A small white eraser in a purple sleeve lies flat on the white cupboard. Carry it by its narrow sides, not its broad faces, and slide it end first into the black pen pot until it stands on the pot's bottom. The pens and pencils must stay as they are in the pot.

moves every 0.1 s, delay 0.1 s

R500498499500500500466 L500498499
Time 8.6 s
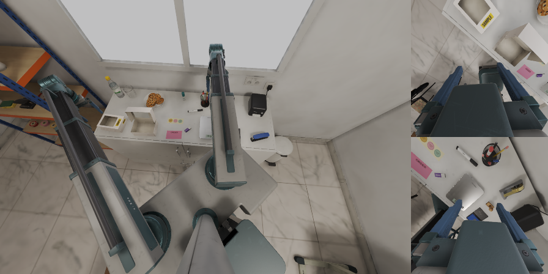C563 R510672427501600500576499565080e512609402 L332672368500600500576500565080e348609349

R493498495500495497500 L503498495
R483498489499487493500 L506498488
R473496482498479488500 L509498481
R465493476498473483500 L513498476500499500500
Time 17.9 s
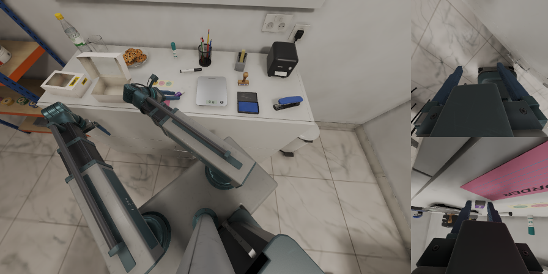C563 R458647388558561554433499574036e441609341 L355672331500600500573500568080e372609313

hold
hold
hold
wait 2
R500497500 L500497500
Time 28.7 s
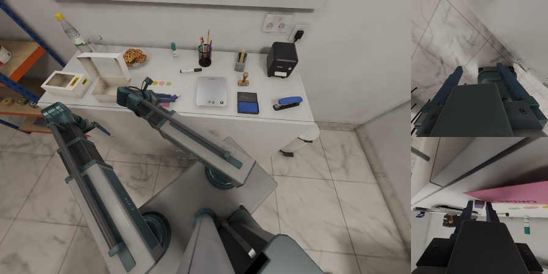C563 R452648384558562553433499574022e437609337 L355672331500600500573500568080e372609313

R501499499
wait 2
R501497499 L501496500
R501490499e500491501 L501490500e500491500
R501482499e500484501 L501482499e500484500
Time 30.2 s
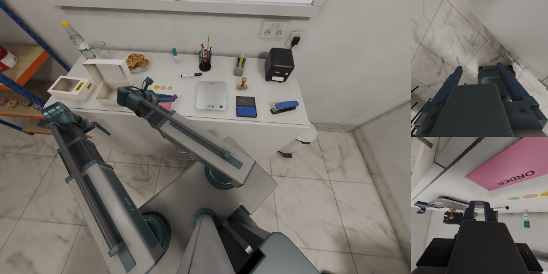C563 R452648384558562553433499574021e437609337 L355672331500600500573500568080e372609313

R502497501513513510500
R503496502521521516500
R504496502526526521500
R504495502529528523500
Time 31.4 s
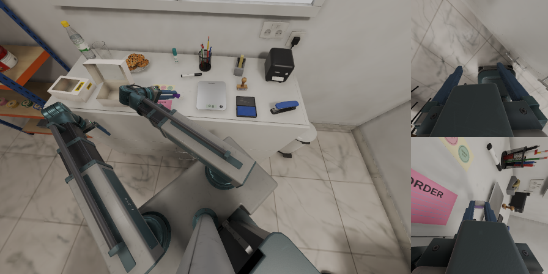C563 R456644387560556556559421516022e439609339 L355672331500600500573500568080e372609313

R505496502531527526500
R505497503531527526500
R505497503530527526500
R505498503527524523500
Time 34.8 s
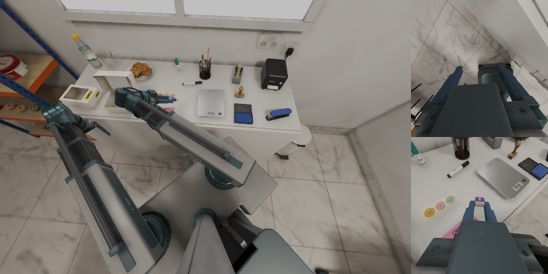C563 R451648382558562553567500426022e436609336 L355672331500600500573500568080e373609313

R501474500e500479500 L500470500e500479500
R501474499e500478500 L501470500e500478500
R501474499e500479500 L501470499e500479500
R501474499e500478500 L501470499e500478500
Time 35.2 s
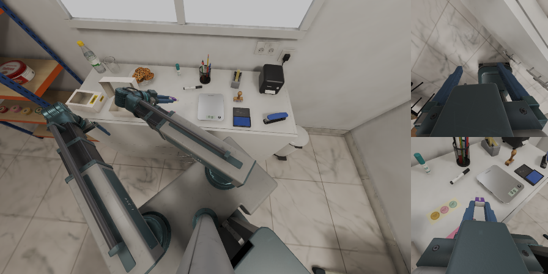C563 R451648382558562553567500426022e436609336 L355672331500600500573500568080e372609313

R501475499e500478500 L501470499e500478500
R501475499e500479500 L501471499e500479500
R501474500e499479500 L501470499e500479500
R501474500e499478500 L501470500e500478500
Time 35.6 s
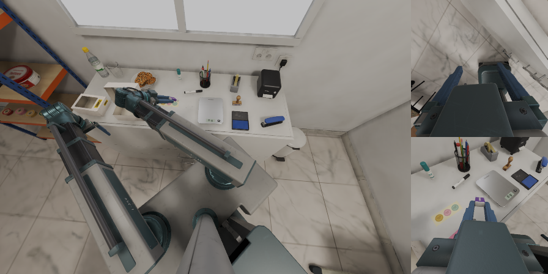C563 R451648382558563552567500426022e436609336 L355672331500600500573500568080e373609313

R501474499e499478500 L501470500e500478500
R501474499e499479500 L501470499e500479500
R501475499e499478500 L500471499e500478500
R501475499e500479500 L500471499e500479500
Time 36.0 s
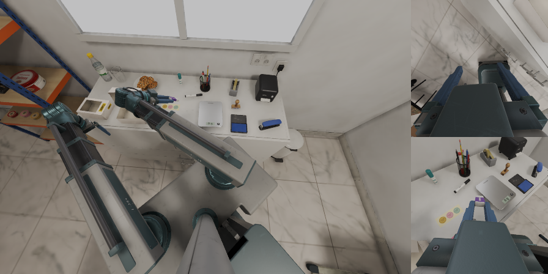C563 R451648382558562553567500426022e436609336 L355672331500600500573500568080e373609313

R501475499e499479500 L501471499e500479500
R501475499e499479500 L501472499e500479500
R501477499e500478501 L501474499e500478500
R501481499e501479502 L501478500e500479500
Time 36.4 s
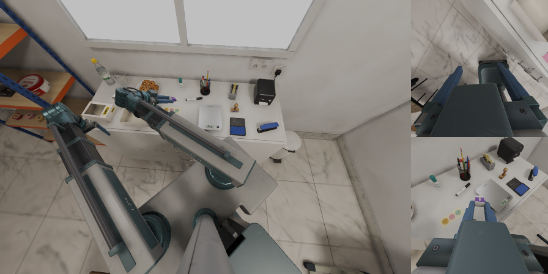C563 R451648382558563552567500426022e436609336 L355672331500600500573500568080e373609313

R501486500e501486501 L501484500e500486500
R501492500e500493501 L501491499e500493500
hold
hold
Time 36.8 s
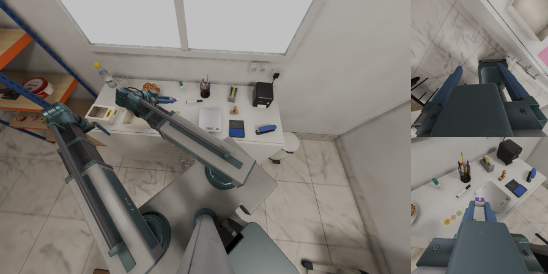C563 R451649382557564552567500426022e436609337 L355672331500600500573500568080e372609313

R504505508495497501506
R508512518489493501500
R513517527485489502500
R516520533483486504500
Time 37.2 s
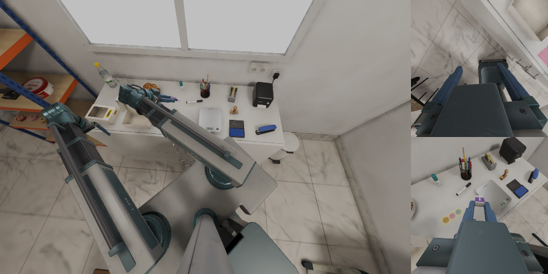C563 R452652386554568549571495430022e439609341 L355672331500600500573500568080e373609313

R519520537483483505500
R521518539485482506500
R523515540488481507500
R524512540491480508500
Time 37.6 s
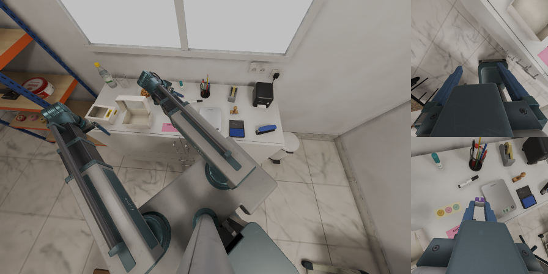C563 R460661402538583541586484452021e453609359 L355672331500600500573500568080e372609313

R527508540495481508500
R530504541498482508500
R532500540501483507500
R534496538504484506500
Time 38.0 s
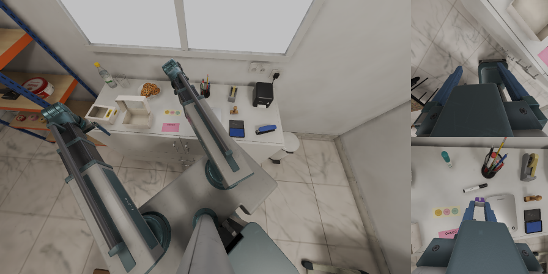C563 R471666421516590540598492480021e473609374 L355672331500600500573500568080e372609313

R537493537507486505500
R538491534508488503500
R535490528508490502500
R532490523508492501500
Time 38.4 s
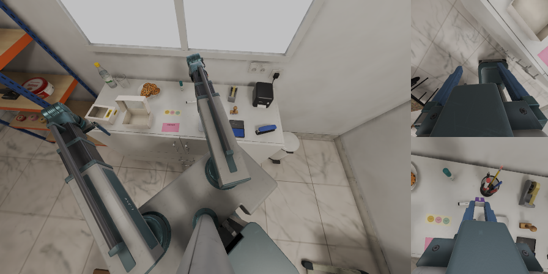C563 R486664437500587549600500501021e493609383 L355672331500600500573500568080e372609313

R527490517507494500500
R521492512505496500500
R512495506503498499500
hold
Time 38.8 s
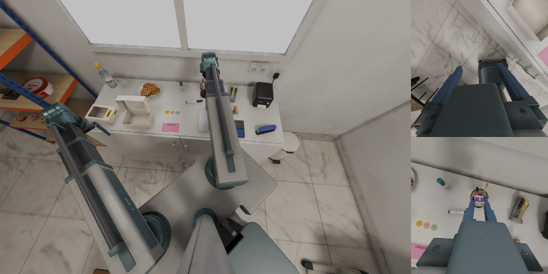C563 R499660447493582557599501511021e507609387 L355672331500600500573500568080e372609313

hold
hold
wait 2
R500498498
R499498498
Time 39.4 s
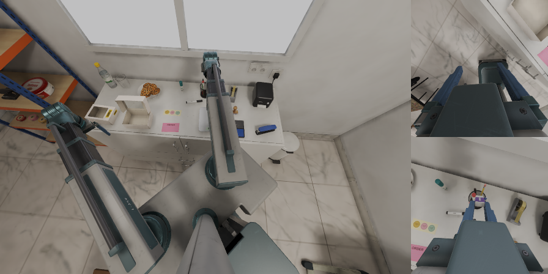C563 R499660447494582557599500511021e507609387 L355672331500600500573500568080e372609313

hold
hold
hold
R500499501500495497500
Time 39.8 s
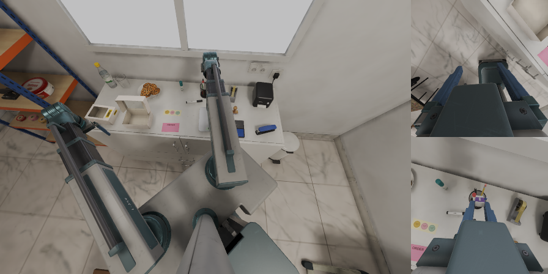C563 R499660447494582557599500511021e506609386 L355672331500600500573500568080e372609313

R499500504500489493500
R499502507498484490500
R499505509496481488500
R499508510493480488500
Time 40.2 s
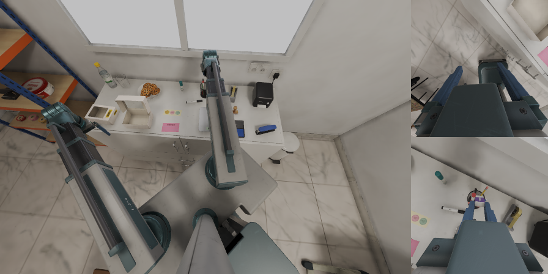C563 R498662449493584554595489530021e506609390 L355672331500600500573500568080e372609313

R500510510491479488500
R500511510489480490500
R500511509487480492500
R501510508485481494500
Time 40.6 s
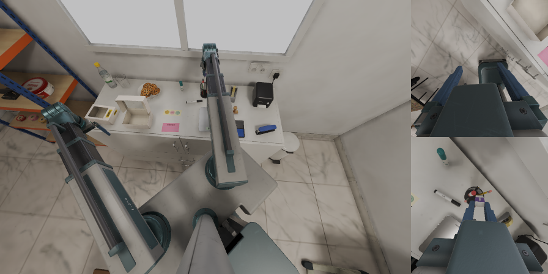C563 R498667454493592539578481559021e506609403 L355672331500600500573500568080e372609313

R501509507484481495500
R501506506486483496500
R501504504487486498500
R501502502489490499500
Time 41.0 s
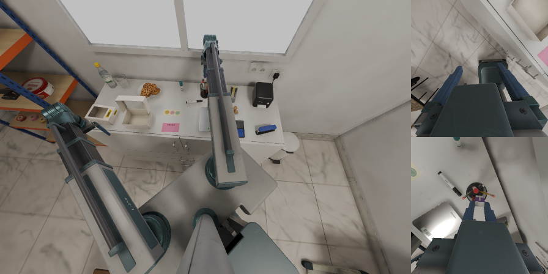C563 R498671458493599515558492581021e506609421 L355672331500600500573500568080e372609313

R501500501492492500500
R500499500496495500500 L500499499
hold
R500498498500500500500
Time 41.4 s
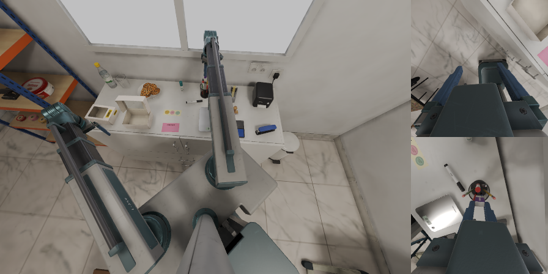C563 R498672458492600504549500587021e506609431 L355672331500600500573500568080e372609313

hold
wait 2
R501499498
hold
hold
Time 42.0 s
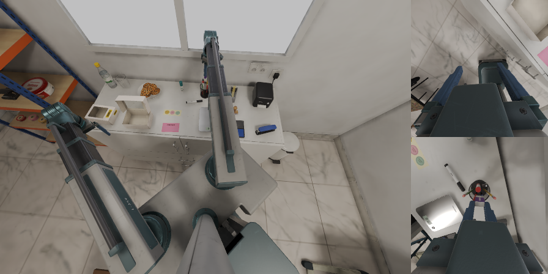C563 R498672458492600504549500587021e506609431 L355672331500600500573500568080e372609313

hold
R500500499 L500500499
R500504498e499506500 L500505499e500506500
R500511498e499513500 L500512499e500513500
R500518499e499519501 L500518499e500519500
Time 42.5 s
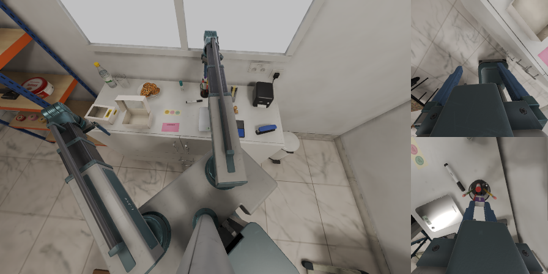C563 R498672458492600504549500587021e506609431 L355672331500600500573500568080e372609313

R500524499e498522501 L500524499e500522500
R500526499e498522501 L501527499e500522500
R500526499e499522501 L501527498e500522500
R501526499e499522501 L500527498e500522500
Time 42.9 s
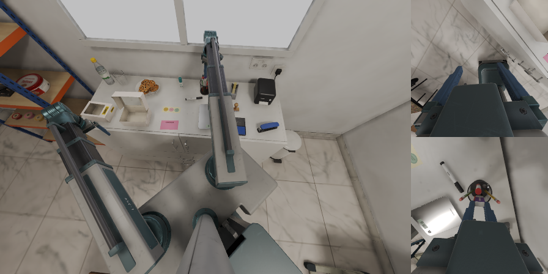C563 R498672458493600504549500587021e506609431 L355672331500600500573500568080e372609313

R501527499e499521500 L500527499e499521500
R500527499e499522500 L500527499e500522501
R500526499e499521500 L500527499e500521500
R500526499e499521500 L500527499e500521500
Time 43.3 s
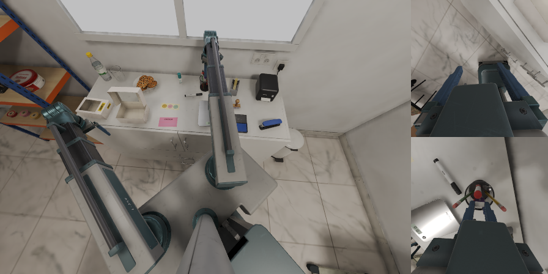C563 R498672458493600504549500587021e506609431 L355672331500600500573500568080e372609313

R500526499e499521500 L500527499e500521500
R500525499e499522500 L500525499e500522500
R500521499e500522499 L500521499e500522500
R501513499e500515499 L500513499e500515500
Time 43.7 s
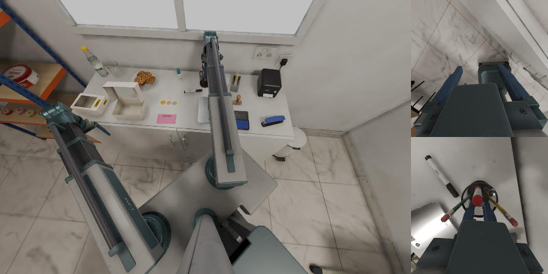C563 R498672458493600504549500587021e506609431 L355672331500600500573500568080e372609313

hold
L501498499
hold
hold
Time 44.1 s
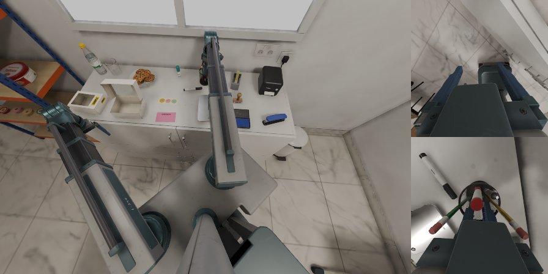C563 R498672458492600504549500587021e507609431 L355672331500600500573500568080e372609313

R500499499500500500510
R500499498500500500503
hold
R500498499
hold
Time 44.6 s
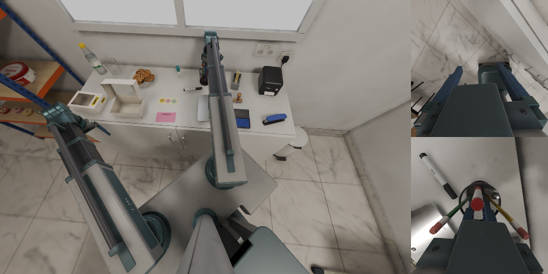C563 R498672458492600504549500587023e507609431 L355672331500600500573500568080e372609313

hold
hold
hold
hold
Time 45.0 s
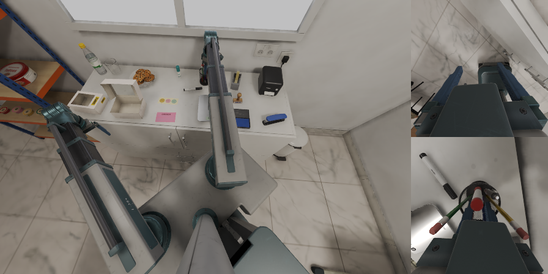C563 R498672458492600504549500587024e506609431 L355672331500600500573500568080e372609313

hold
R500496499 L500497499
R500491499e499493500 L500492499e500493500
R500484499e499486500 L500484498e500486500
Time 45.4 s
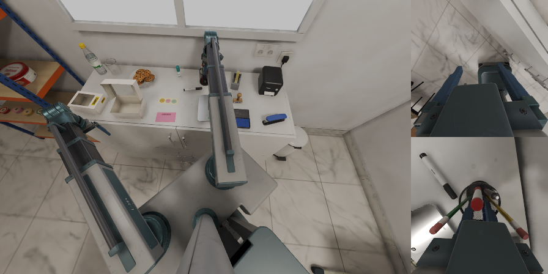C563 R498672458492600504549500587024e507609431 L355672331500600500573500568080e372609313

R500477499e499481500 L500478498e500481500
R500472499e500478499 L500472499e500478500
R500469499e500478499 L500470499e500478501
R501470499e500478499 L500470499e500478500
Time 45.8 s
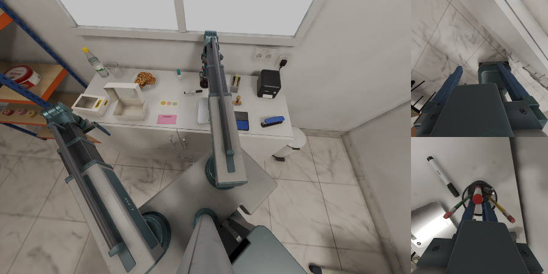C563 R498672458492600504549500587024e506609431 L355672331500600500573500568080e372609313

R501470499e500479499 L500470499e500479500
R500470499e499479499 L500470499e500479500
R500471498e499479500 L500471499e500479500
R500470498e499479499 L500471499e500479500
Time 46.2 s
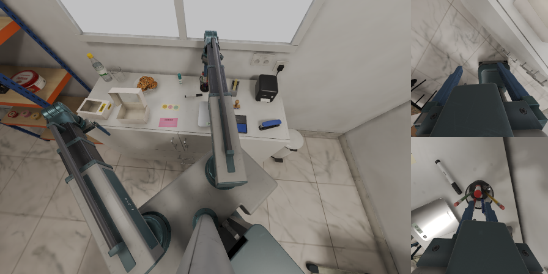C563 R498672458492600504549500587024e507608431 L355672331500600500573500568080e372608313

R500470499e499478500 L501471499e500478500
R500474499e498478501 L501474499e500478500
R500480499e498482501 L500481499e500482500
L500490499
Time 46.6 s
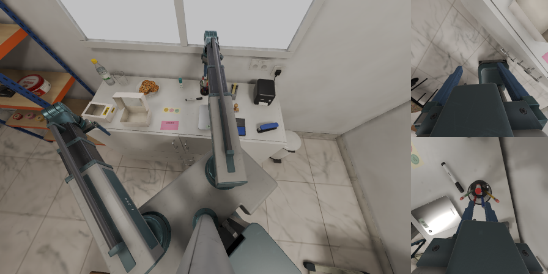C563 R498672458492600504549500587024e507609431 L355672331500600500573500568080e372609313

hold
hold
R500498495505504500500
R500496490510508500540
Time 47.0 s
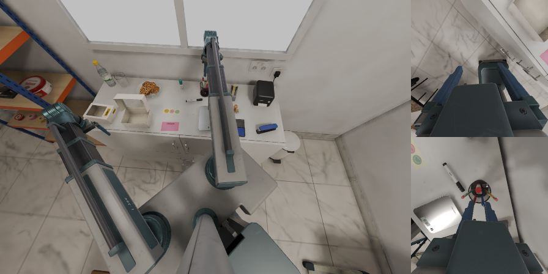C563 R498672458492600504549500587024e506609431 L355672331500600500573500568080e372609313

R500493485515512501540
R500490483518515503540
R501486481519516504540
R501483481520515505540
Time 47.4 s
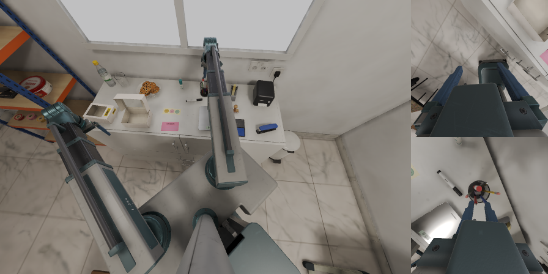C563 R498669453493596526564485576024e506609412 L355672331500600500573500568080e372609313

R501480480520514507540
R501477479519514508532
R501477479517512508500
R501478480515510507500
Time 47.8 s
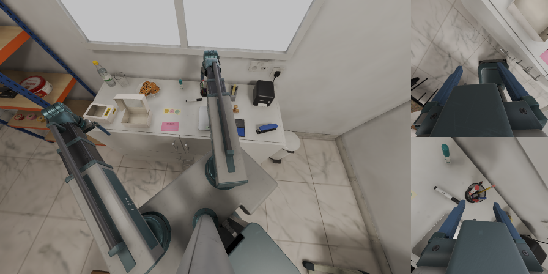C563 R499662444493584554581473553064e507609386 L355672331500600500573500568080e372609313

R501481483512507506500
R500484487509505505500
R500490493505503503500
R500496497
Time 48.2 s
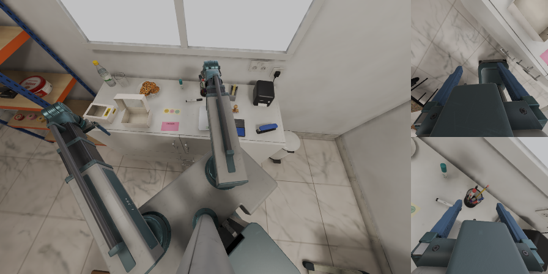C563 R499654437492571570589473538080e507609370 L355672331500600500573500568080e372609313

hold
R501499499500500500500
hold
hold
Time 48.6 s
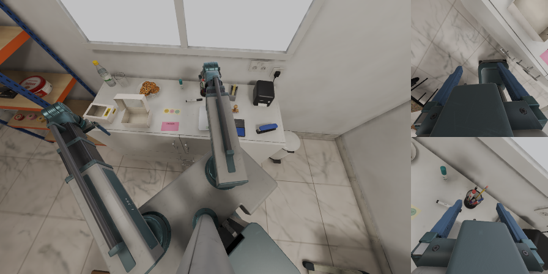C563 R499653437492570571589473537080e507609368 L355672331500600500573500568080e372609313

hold
hold
hold
hold
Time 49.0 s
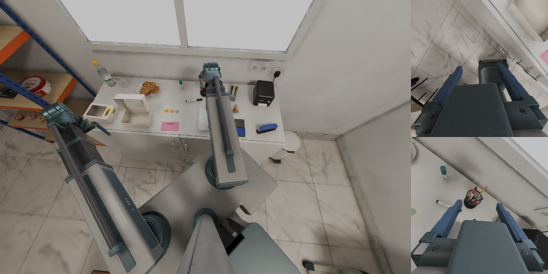C563 R499653437492570571589473537080e507609368 L355672331500600500573500568080e372609313

done
